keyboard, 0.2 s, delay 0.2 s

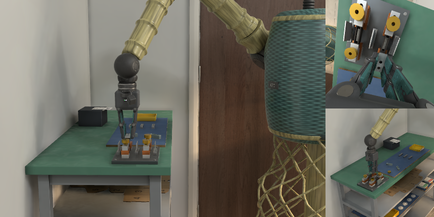R -121 321 1496, 1 100 1, -100 1 3, 18. Camera 394, 0 16 99, 100 0 0

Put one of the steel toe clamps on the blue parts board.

> w30 x6
